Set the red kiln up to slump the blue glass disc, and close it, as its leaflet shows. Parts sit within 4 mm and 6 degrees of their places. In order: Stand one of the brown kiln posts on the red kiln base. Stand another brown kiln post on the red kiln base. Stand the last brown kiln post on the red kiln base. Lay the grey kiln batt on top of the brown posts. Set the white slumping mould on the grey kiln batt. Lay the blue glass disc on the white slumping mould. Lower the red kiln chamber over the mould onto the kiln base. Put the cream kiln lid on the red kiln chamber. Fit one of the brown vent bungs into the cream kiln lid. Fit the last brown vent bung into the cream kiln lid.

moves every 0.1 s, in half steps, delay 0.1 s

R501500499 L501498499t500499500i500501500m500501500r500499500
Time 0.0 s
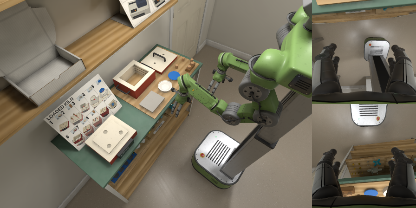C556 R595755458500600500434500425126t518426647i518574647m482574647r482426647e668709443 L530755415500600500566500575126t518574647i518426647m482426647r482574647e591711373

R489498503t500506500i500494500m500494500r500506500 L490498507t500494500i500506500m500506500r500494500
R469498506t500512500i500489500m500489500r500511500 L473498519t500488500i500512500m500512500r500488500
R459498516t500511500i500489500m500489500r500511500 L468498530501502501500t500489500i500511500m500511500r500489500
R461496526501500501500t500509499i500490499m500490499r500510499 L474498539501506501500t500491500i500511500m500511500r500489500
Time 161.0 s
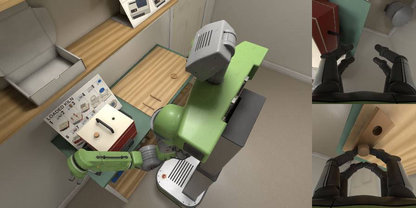C556 R563767539500594534400500501022t518481646i518518646m482506641r482492642e561717441 L397729307464593512469500405049t519533647i518467646m482468646r482533647e481713316

R500448497r500497501
R499440496
R488444489500498500500i500490497m500499500r500500499
R473452476500494500500t500508497i500488496m500497499r500503499
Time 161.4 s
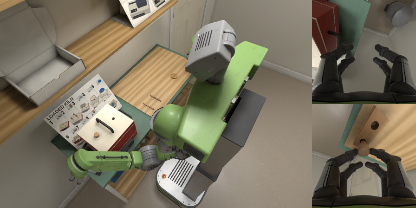C556 R562756538501594535400500500023t518481646i518519646m482510643r482489643e561713441 L397729307464593512469500405049t519533647i518467646m482468646r482533647e481713316

R454462461497490500500t500509497i500486496m500496499r500504499
R437466447494484500500t500511496i500485494m500495498r500505498
R424468438494478500500t500510496i500485495m500497499r500503499
R415472432492476500500t500512496i500484495m500497499r500503499
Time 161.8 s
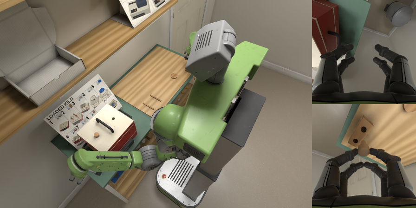C556 R552749530498594533400501492022t518481646i518518646m482506642r482492642e558711434 L397729307464593512469500405049t519533647i518467646m482468646r482533647e481713316

R413476432489474500500t500511497i500485496m500498500r500502500e481498473
R413478432489470500500i500486496r500501500
R411482431489468500500t500509497i500487495m500500501r500500501
R411482431490466499500t500507498i500490497m500503501r500497501
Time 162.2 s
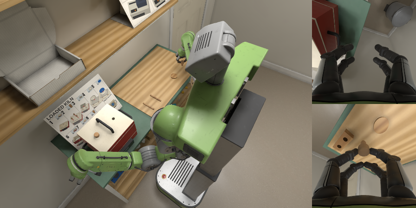C556 R531743514492596526405500470022t518481646i518519646m482506643r482492643e554710428 L396729307464593512469500405049t519533647i518467646m482468646r482533647e481713316

R412484429492464500500t500505499i500492498m500505502r500495502
R412484427493462502500t500504499i500494498m500506502r500494502
R414484425494462500500t500503499i500496499m500506502r500494502
R414486425496462501500m500505501r500495501
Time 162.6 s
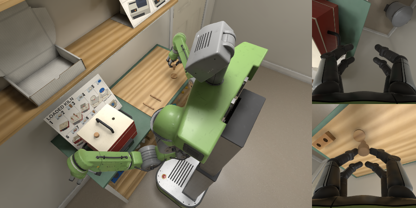C556 R513740499487597519416500446023t518480647i518519647m482512645r482486645e551709422 L396729307464593512469500405049t519533647i518467646m482468646r482533647e481713316

R415486427497460503500t500503499i500497499m500504501r500496501
R417488428497460503500i500496499m500501501r500499501
R420488428499460501500t500505498i500493497m500497499r500503499
R420488428500458503500t500506498i500491497m500495498r500505498
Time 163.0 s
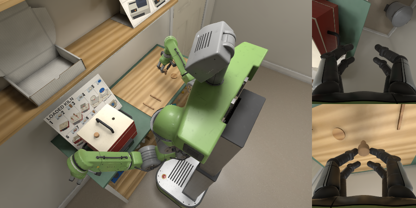C556 R497738485483597515431499428024t518480647i518520647m482515646r482483646e548709419 L396729307464593512469500405049t519533647i518467646m482468646r482533647e481713316

R421486426500458503500t500507498
R427486426499460504500
R428486425500460506500m500499500r500501500
R429484426500460506500
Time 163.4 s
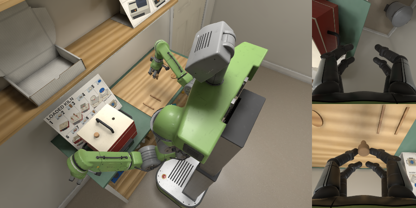C556 R481735470477597510455499411023t518481647i518519646m482511644r482488644e545709416 L396729307464593512469500405049t519533647i518467646m482468646r482533647e481713316

R431482425501460504500t500505498i500492498m500501501r500499501
R434482422500460503500
R434480419499460504500t500504499i500494499m500502501r500498501
R435478418499460504500
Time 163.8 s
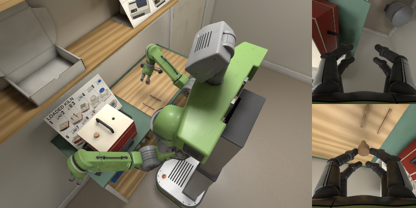C556 R466732454474596504482499402023t518481647i518519647m482511645r482487645e539707415 L396729307464593512469500405049t519533647i518467646m482468646r482533647e481713316

R435478415499462504500r500498500
R435478415499462504500t500504499i500495499m500502501
R436476413500462506500t500503499m500503501r500498501
R438474412500462506500i500496499r500497501
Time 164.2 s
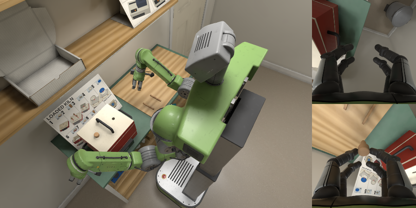C556 R452727436472596496510499401023t518480647i518520647m482513645r482485645e532704413 L396729306464593512469500405049t519533647i518467646m482468646r482533647e481713316

R438474409499464504500
R438474409499466504500t500502499m500502500
R440476409499468504500m500501500
R443476409497470506500t500503499i500495498m500499500r500501500
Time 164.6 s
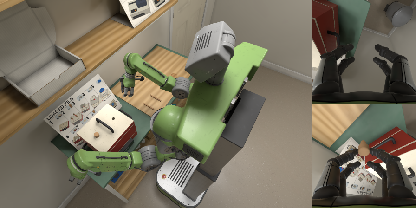C556 R438722416471595489535499406024t518480647i518520647m482516646r482483646e521699410 L396729306464593512469500405049t519533647i518467646m482468646r482533647e481713316

R446476406497472506500t500506498i500492497m500496499r500504499
R447478405500474506500t500507498i500490497m500494498r500506498
R453484407500478506500i500491497
R462492416499482504500m500498499r500502499
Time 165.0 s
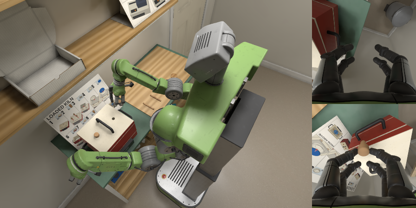C556 R427718396472594482553500415023t518480647i518519647m482511645r482487645e511695403 L396729306464593512469500405049t519533647i518467646m482468646r482533647e481713316

R473500430499486501500t500505499i500493498m500501501r500499501
R485504447499490501500t500504499i500494498m500502501r500498501
R494506463i500495498m500503501r500497501
R501504476500498503500t500503499i500496499m500503501r500497501
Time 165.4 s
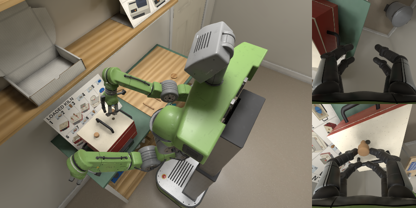C556 R421718382474594479561500421023t518480647i518519647m482512645r482487645e507694399 L396730306464593512469500405049t519533647i518467646m482468646r482533647e481713316

R504502487m500503501r500497501
R504500496i500496499m500503501r500497501
R503498500499500501500i500496499
hold
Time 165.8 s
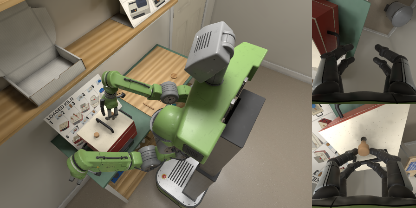C556 R421719379473594480562501421024t518480647i518520647m482515646r482483646e507695398 L396729306464593512469500405049t519533647i518467646m482468646r482533647e481713316

hold
Ri500495499m500499500r500501500
hold
R506500503m500499499
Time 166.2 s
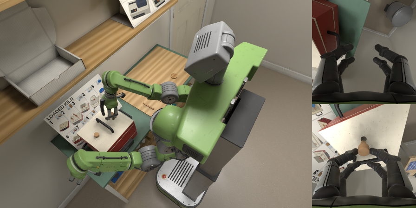C556 R421719379473594479562500421024t518480647i518520647m482515646r482483646e507695398 L396729306464593512469500405049t519533647i518467646m482468646r482533647e481713316

hold
R506498503i500496499m500501500r500499500
hold
hold
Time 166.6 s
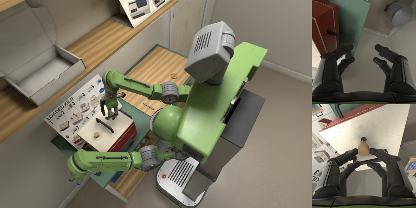C556 R421719380473594479562500421024t518480647i518520647m482515646r482483646e508695398 L396729306464593512469500405049t519533647i518467646m482468646r482533647e481713316

Ri500495498r500500499
Rm500499500
Rr500501500
Rt500505499i500493498m500497499r500503500
Rt500506498i500492498m500497499r500504499
